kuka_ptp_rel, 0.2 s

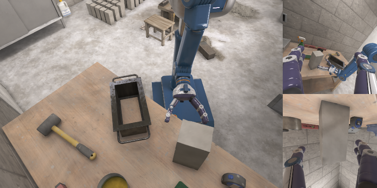R joints 113 -19 111 -159 -77 93, 655 -166 135, 98 -8 -19, 6 100 -6, 126, tips 0 -75 146, 12 74 147, -12 74 147. L joints 159 31 109 73 -60 -21, 583 139 464, 39 -92 -7, -85 -39 36, 126, tips 0 75 145, 12 -74 147, -12 -74 147. Torso joints 831. Camera 990 -308 760, -60 -4 -80, 3 100 -7

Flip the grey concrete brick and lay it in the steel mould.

R: PTP_REL {A1 -6.05, A2 -0.99, A3 -5.79, A4 0.22, A5 -6.38, A6 0.21}
L: PTP_REL {A1 0.09, A2 0.09, A3 0.09, A4 -0.06, A5 0.07, A6 -0.02}
